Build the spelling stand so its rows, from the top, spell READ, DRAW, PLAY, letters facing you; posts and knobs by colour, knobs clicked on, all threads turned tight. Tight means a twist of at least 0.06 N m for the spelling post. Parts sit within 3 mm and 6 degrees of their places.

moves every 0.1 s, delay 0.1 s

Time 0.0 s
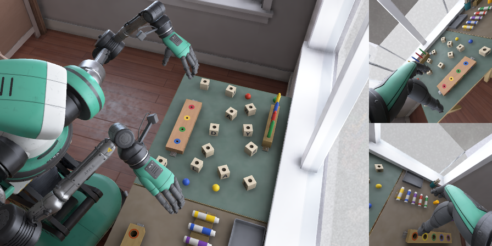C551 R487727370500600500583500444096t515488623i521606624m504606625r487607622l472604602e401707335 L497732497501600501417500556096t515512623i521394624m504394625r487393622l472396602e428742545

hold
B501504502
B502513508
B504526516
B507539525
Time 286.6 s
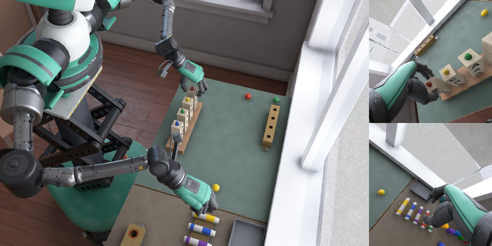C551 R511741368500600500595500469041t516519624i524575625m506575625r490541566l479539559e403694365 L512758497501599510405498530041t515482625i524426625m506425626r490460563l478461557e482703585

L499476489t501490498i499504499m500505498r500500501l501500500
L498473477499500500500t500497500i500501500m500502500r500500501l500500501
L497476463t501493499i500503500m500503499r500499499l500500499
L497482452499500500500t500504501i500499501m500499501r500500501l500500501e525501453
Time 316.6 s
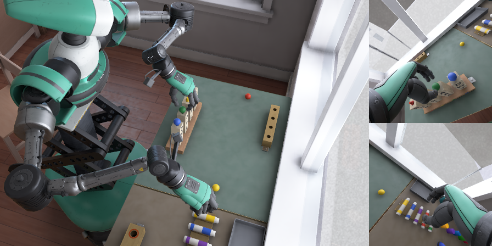C551 R511741368500600500595500469041t516519624i524575625m506575625r490541566l479539559e404707362 L502748468501600500405501531031t515476624i524431626m506431625r490460566l478461559e501717557

L500508500
L500509500
L500508500
L499507500t500497500i500503500m500502500
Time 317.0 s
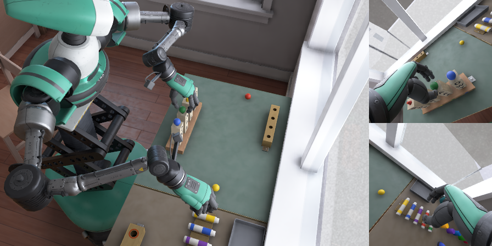C551 R511741368500600500595500469041t516519624i524575625m506575625r490541566l479539559e404707362 L502751468501600500405501531031t515476624i524431626m506431625r490460566l478461559e500718557

L500504500t500495500i500506500m500505500
L500503500
L500501500t500501500i500506500m500505500
Li500506500m500505500
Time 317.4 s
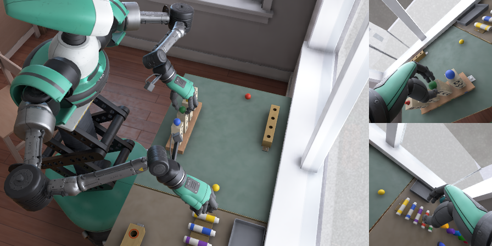C551 R511741368500600500595500469041t516519624i524575625m506575625r490541566l479539559e404707362 L502752468501600500405501531023t515474624i524437626m506436625r490460566l478461559e500719557

Li500506500m500505500
Li500506500m500505500
Li500501499m500505500
Lt500495499i499503498m500501499
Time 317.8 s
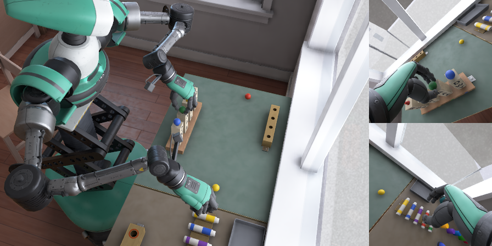C551 R511741368500600500595500469041t516519624i524575625m506575625r490541566l479539559e404707362 L503752468501600500405501531020t515476624i524441626m506440626r490460566l478461559e500719557

L499499500t500491498i499505498m500502498r500500498l501500498
L499498500t500489498m500503498r500500497
L499497500i499506498m500504498l501499497
L500496500i498507498m499505498r500500497
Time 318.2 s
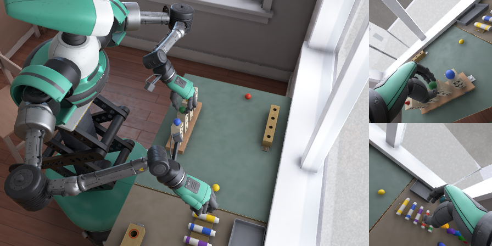C551 R511741368500600500595500469041t516519624i524575625m506575625r490541566l479539559e404707362 L502752468501600500405501531018t515473624i524441626m507440625r491460563l479461557e500719557

Lt501490498m499506498r500500497l500500498
Ll500500498
Lr500500497l500500498
Ll500499498
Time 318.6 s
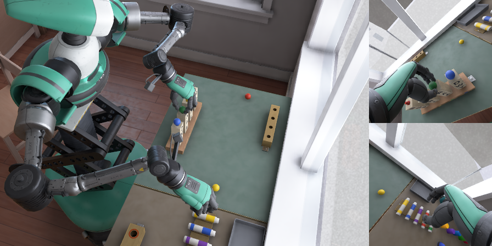C551 R511741368500600500595500469041t516519624i524575625m506575625r490541566l479539559e404707362 L502752468501600500405501531018t515474624i524441626m506441625r491460560l479460554e500719557

Lt500489497r499499497l500499498
L499498501t500494499i499504499m500502499r500500499l500500499
L499499501t501500500i500499500m500499500r500500502l500501501e500496502
L499500500t500501500r500500502
Lt500502500i500499500m500499500
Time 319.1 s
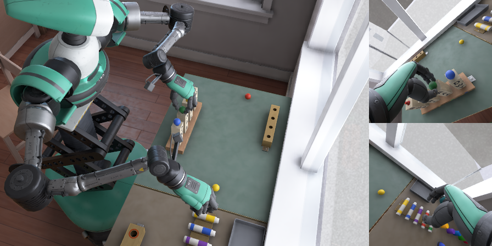C551 R511741368500600500595500469041t516519624i524575625m506575625r490541566l479539559e404707362 L502752468501600500405501531019t515474625i524441626m506440626r490460558l478460553e500719557

Lt500502500i500498500m500498500
Lt500503500i500497500m500497500
Lt500506499i500489499m500490499r500500502l500500502
Lt500504500r500499503l501501502
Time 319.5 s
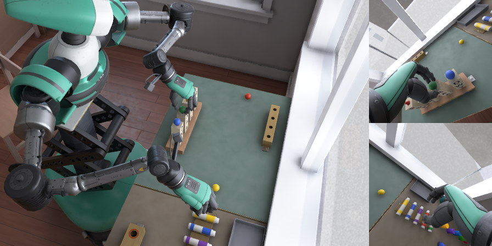C551 R511742368500600500595500469041t516519624i524575625m506575625r490541566l479539559e404707362 L502752468501600500405501531026t515477625i524437626m506437626r490460560l478460554e500718557

L500500501t499500500r500500504l501501503
R500499499 Lt500498500r500499503
R500498494 L501494499t500499500i500499500m501498500r500500502l500500502
R501497486 L502486496i500499500r500500502
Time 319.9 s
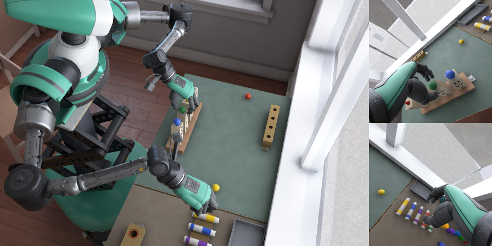C551 R511741368500600500595500469041t516519624i524575625m506575625r490541566l479539559e404707362 L502752468501600500405501531036t515479624i524428625m506429625r490459564l479461557e500718557

R503497471 L507481485l500500501
R504498457 L512481472l500500501
R505500453 L519485459
R505501458 L522491452
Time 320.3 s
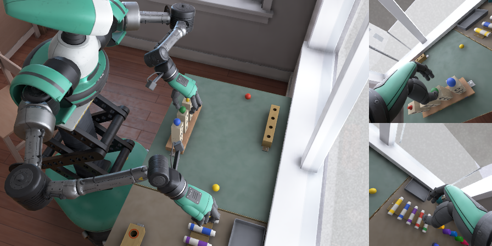C551 R512740358500600500595500469041t516519624i524575625m506575625r490541566l479539559e405707362 L505746463501600500405501531037t515479624i524427625m507427625r490459565l479461559e502716551

R503502470 L524497449e503493456
R501502482 L524499449e500492456
R500501491 L525499449e497493455
L524500448e493494454
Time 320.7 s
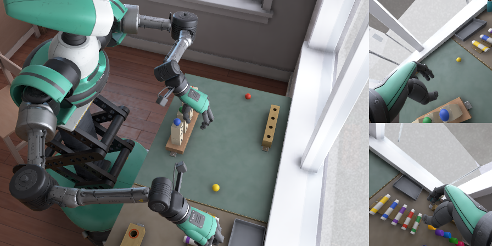C551 R513741344500600500595500469041t516519624i524575625m506575625r490541566l479539559e407707363 L515744440500600501405500531037t515479624i524427625m507427625r490459566l479461559e503712528

L524503448e490495454
L524508449e486496454
L523519453e484498457
L520530458e483495461
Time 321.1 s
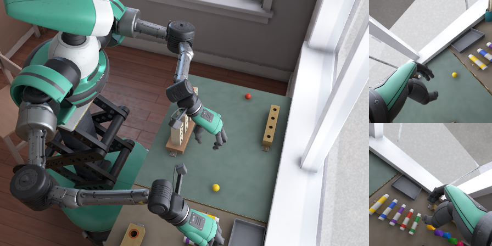C551 R513742343500600500595500469041t516519624i524575625m506575625r490541566l479539559e407707363 L524745422500600501405499531037t515479624i524427625m507427625r490459566l479461559e499710514

L516541468e484502469
L512547477e485513476
L508547487e488520484
L504543493e491519491
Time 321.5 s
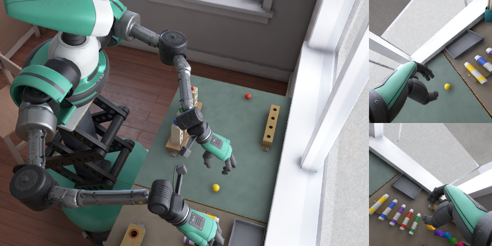C551 R513741343500600500595500469041t516519624i524575625m506575625r490541566l479539559e407707363 L531762407500600501405500531037t515479624i524427625m507427625r490459566l479461559e490713498

L502531497
L500521499
L500510500
hold
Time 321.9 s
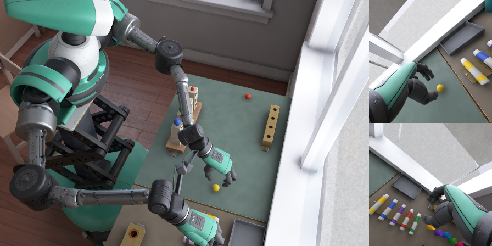C551 R513741343500600500595500469041t516519624i524575625m506575625r490541566l479539559e407707363 L531773406500600501405500531037t515479624i524427625m507427625r490459566l479461559e489717497

hold
hold
L500507501
L500514501
L499520500
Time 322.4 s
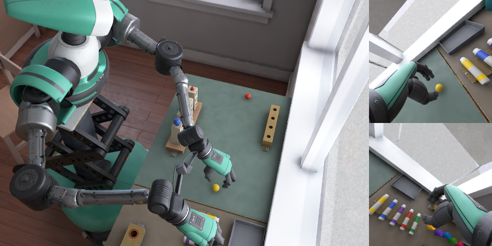C551 R513741343500600500595500469041t516519624i524575625m506575625r490541566l479539559e407707363 L532776406501600501405500531037t515479624i524427625m507427625r490459566l479461559e488719497

L499519500
L499516500
L500512500t500497500i500502500m500502500
L500507500t500495500i500505500m500504500
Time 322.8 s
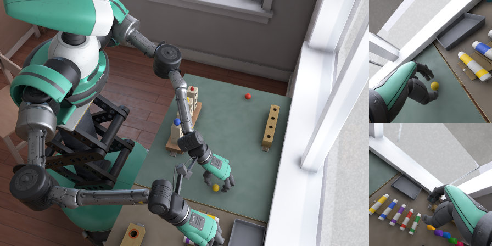C551 R513741343500600500595500469041t516519624i524575625m506575625r490541566l479539559e407707363 L531783406501600501405500531037t515479624i524427625m507427625r490459566l479461559e487722496

Lt500495500
Lt500496500i500505500m500504500
L500500500t500496500i500505500m500504500
Lt500496500i500505500m500504500
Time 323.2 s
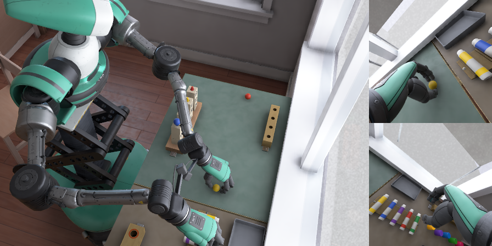C551 R513741343500600500595500469041t516519624i524575625m506575625r490541566l479539559e407707363 L532785406501600501405500531026t515474624i524433625m507432625r490459566l479461559e487723496

Lt500496500i500505500m500504500
Lt500496500i500505500m500504500
Lt500501500i499500500m500504500
Lt500497499i499502499m499500500
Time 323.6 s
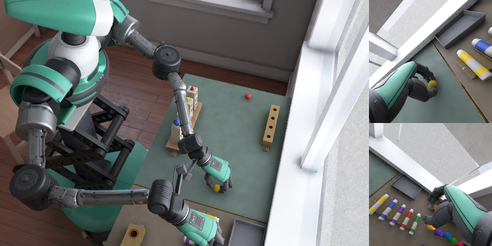C551 R513741343500600500595500469041t516519624i524575625m506575625r490541566l479539559e407707363 L532785406501600501405500531020t515471625i524438626m507436625r490459566l479461559e487723496

Lt501493498i499503499m499501499r500500498l500499499
Lt501494498i500503499m500500499r500500497l501499498
Lt500495499l501500497
Lr500500497l500500498
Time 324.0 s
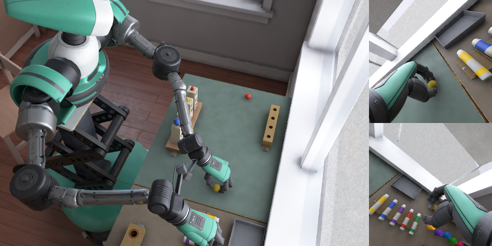C551 R513741343500600500595500469041t516519624i524575625m506575625r490541566l479539559e407707363 L532785406501600501405500531019t515471624i524437625m506436625r490459563l479460558e487723496

L499495500m500502500l500499498
L499488500
L499474502
L499460505e512481510
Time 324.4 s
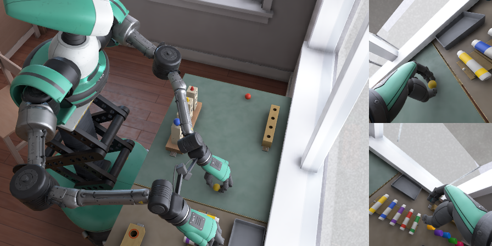C551 R513741343500600500595500469041t516519624i524575625m506575625r490541566l479539559e407707363 L531782406501600501405500531019t514471624i524437625m506436625r491459561l479460555e488721497

L497450510t501495499r499499499e516476516
L495448516m500502499l500500499e517476521
L492451524t502494499i499503499e518479528
L490455532r500500499e519481535
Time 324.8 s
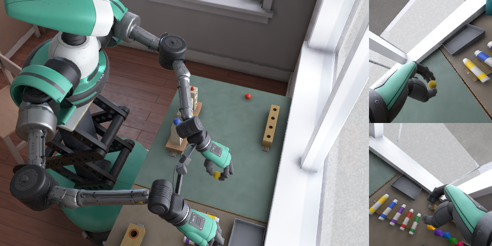C551 R513741343500600500595500469041t516519624i524575625m506575625r490541566l479539559e407707363 L530762411501600500405501531019t515471624i524437625m506436625r490459560l479459555e495712505

L487463540t501494499l500500499
L485471547i500504499
L484479550
L483487553
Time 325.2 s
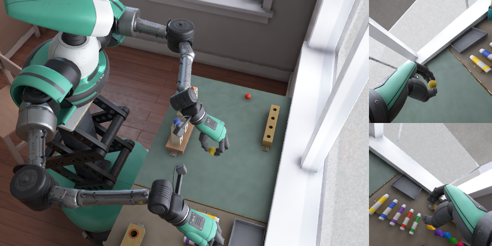C551 R513742343500600500595500469041t516519624i524575625m506575625r490541566l479539559e407707363 L525748427502600500405502531019t515470624i524437625m506436625r490459560l478460554e502708523

L483493554e506498551
L483498555e503499552
L482499555e499500552
L481502555e496503552
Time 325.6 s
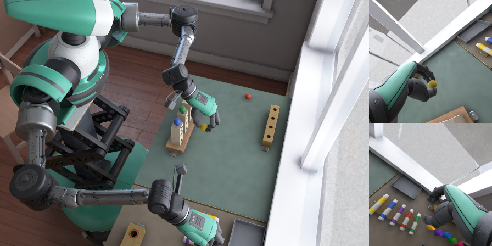C551 R513741343500600500595500469041t516519624i524575625m506575625r490541566l479539559e407707363 L518746449502600499405502531019t515470624i524437625m506436625r490459560l478460554e504708544

L482501554e492502552
L483502554e488502552
L484502550e485501549
L486503544
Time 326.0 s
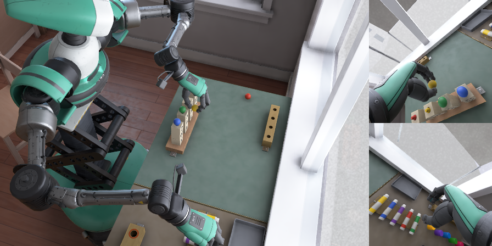C551 R513742343500600500595500469041t516519624i524575625m506575625r490541566l479539559e407708363 L512746468502600499405502531019t515470624i524437625m506436625r490459560l478460554e501708560

L489504533
L493504521
L496503511
hold
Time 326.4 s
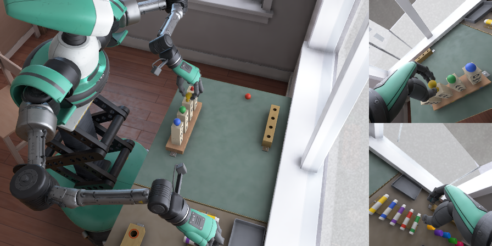C551 R513741343500600500595500469041t516519624i524575625m506575625r490541566l479539559e407708363 L507747482501600500405501531019t515470624i524437625m506436625r490459560l478460554e495709575

hold
L500500500
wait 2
L499503500
L498505501
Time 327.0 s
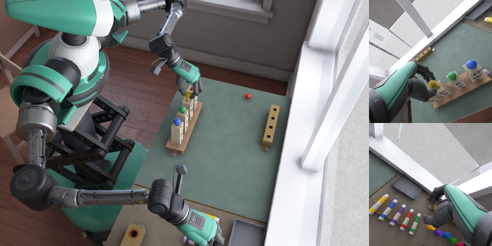C551 R513741343500600500595500469041t516519624i524575625m506575625r490541566l479539559e407708363 L507748483501600500405501531019t515470624i524437625m506436625r490459560l478460554e495709575

L498507501
L499506501
L500505501
L500504500
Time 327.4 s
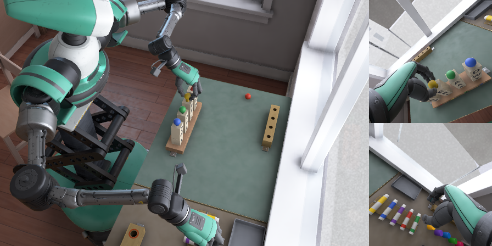C551 R513741343500600500595500469041t516519624i524575625m506575625r490541566l479539559e407708363 L506750483501600500405501531019t515470624i524437625m506436625r490459560l478460554e494710575

L500504500
L500503500
hold
hold
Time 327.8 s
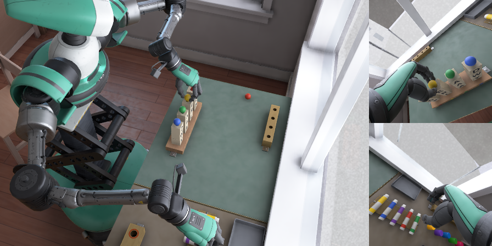C551 R513741343500600500595500469041t516519624i524575625m506575625r490541566l479539559e407708363 L507752483501600500405501531019t515470624i524438625m506436625r490459560l478460554e494711575

hold
L500501500t501497500i499502500
Lt500501500i500501500m500501500
Li500499500m500499500
Lt500501500i500498500m500498500
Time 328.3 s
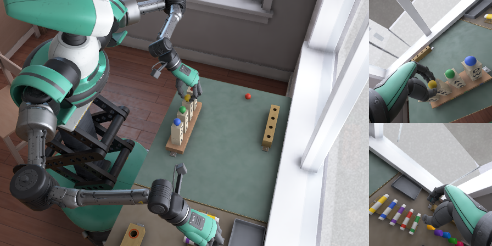C551 R513741343500600500595500469041t516519624i524575625m506575625r490541566l479539559e407708363 L507752483501600500405501531020t515471625i524437626m506436625r490459560l478460554e494711575

L500499500t500502500i500497500m500497500
L501496499t500503500i500497500m500496500
L501491499i500496500
L501488500t500495500i499504500m500503501r500501507l501501506
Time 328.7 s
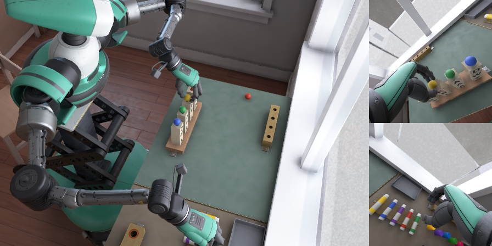C551 R513741343500600500595500469041t516519624i524575625m506575625r490541566l479539559e407708363 L507751483501600500405501531026t515474625i524434625m506433625r490459560l478460554e495710575

L500488500t500493500
L500489500t500493500i500506500m500505500
Lt500494500i500506500m500506500r500500501
Lt500495500i500505500m500506500
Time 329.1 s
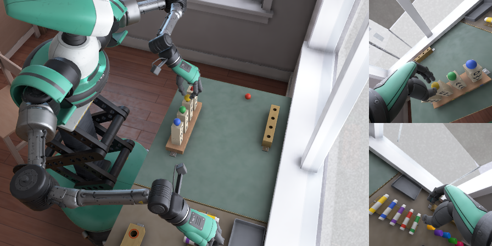C551 R513741343500600500595500469041t516519624i524575625m506575625r490541566l479539559e407708363 L507747483501600500405501531017t515468625i524438626m506436626r490460566l479461559e495709575

Lt500494500i500506500m500506500
Lt500494500i500506500m500506500
L500501500t500494500i500506500m500506500
L500502500t500495499m500506499
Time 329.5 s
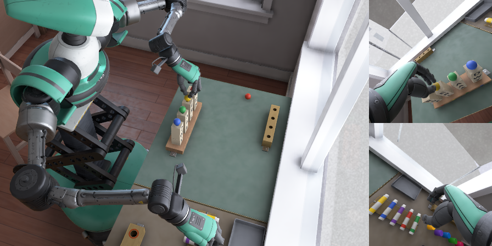C551 R513741343500600500595500469041t516519624i524575625m506575625r490541566l479539559e407708363 L507747483501600500405501531001t515461625i524446626m506445626r490460566l479461560e495709575

L500505500t501488496i499506498m499506497r500500499l500500499
L500507500t502483494i498508497m499507496r500500497l500500498
L499509501t501489496i499504498m500504497l500500497
R501500500 L500511501t501492497i499502499m500503498
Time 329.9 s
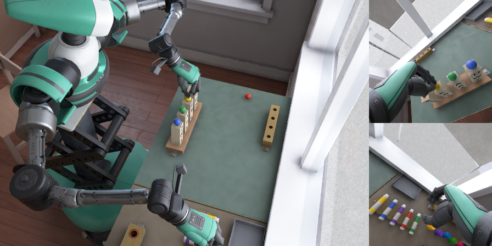C551 R513741343500600500595500469041t516519624i524575625m506575625r490541566l479539559e407707363 L507748483501600500405501531000t515458625i524451625m506447625r490460564l479461558e495710575

L501512500500500501500r500499499
L501513500
hold
hold
L501509500m500504499e499499501
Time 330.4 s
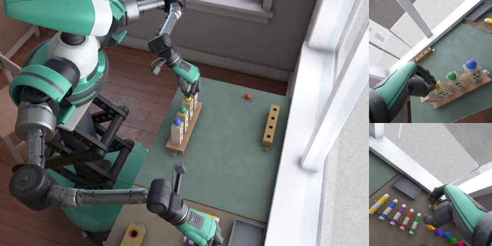C551 R513741344500600500595500469041t516519624i524575625m506575625r490541566l479539559e407708363 L507748483502600499405502531000t515458624i523450625m506447625r490459563l479461557e495710575

L501504501
L501501500t501498499i500497500m500499500r500500501l500500501
L500498500t500509500i501487501m500490500r500500502l500500502
Lt500517500i502482501m500484500
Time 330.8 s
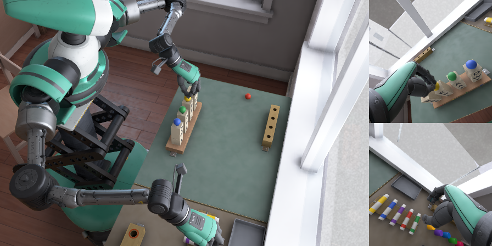C551 R513742343500600500595500469041t516519624i524575625m506575625r490541566l479539559e407707363 L507747483500600500405500531000t515460624i524446625m506445625r490459564l478461557e495709575

Lt500517500i500485500r500500502l500500502
hold
Lt500504500r500501501
L500503500
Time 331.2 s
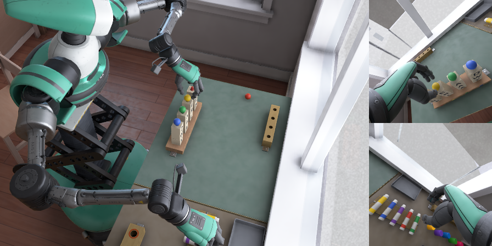C551 R513741343500600500595500469041t516519624i524575625m506575625r490541566l479539559e407707363 L507747483501600500405501531030t515476624i524431625m506431625r490459566l478461559e495708575

L500506500i500499500l501500500
L500508500
L500508500
L500508501
